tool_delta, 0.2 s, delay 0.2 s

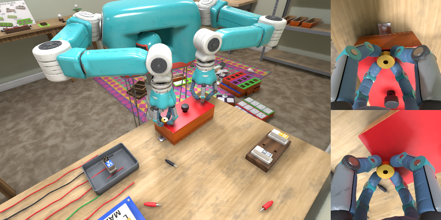R -26 402 454, 0 100 1, 82 0 -57, 22, tips 0 -18 123, 17 0 123, 0 17 123, -18 0 123. L 121 402 576, 0 100 1, 98 0 -20, 22, tips 0 17 123, 18 0 123, 0 -18 122, -18 0 123. Base. Camera 481, -4 62 78, 100 6 0

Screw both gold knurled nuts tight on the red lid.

R500500500500499607481t500533475i458500462m500458461r542500461 L501500500500500607481t500467475i458500461m500541463r542500462 B500500500
